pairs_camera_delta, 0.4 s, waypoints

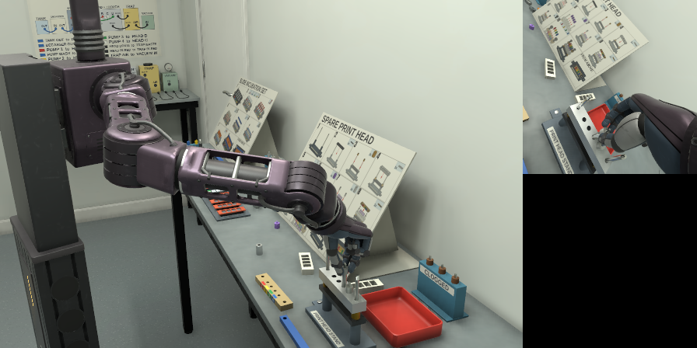R 139 155 849, 9 94 33, 75 -28 60, 6, tips 13 30 104, 20 50 104, 5 47 106, -8 37 47, -18 35 43. Base. Camera 559, -3 -94 -33

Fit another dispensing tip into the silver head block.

position x=+1 y=+20 z=+8 grip=-6 thumb thumb_x=-2 thumb_y=+8 thumb_z=-3 index index_x=+0 index_y=+0 index_z=+0 middle middle_x=-1 middle_y=-7 middle_z=-3 ring ring_x=+0 ring_y=-1 ring_z=+1 little little_x=+1 little_y=-1 little_z=+2 | base forward=+0 left=+0 turn_left=+0.0
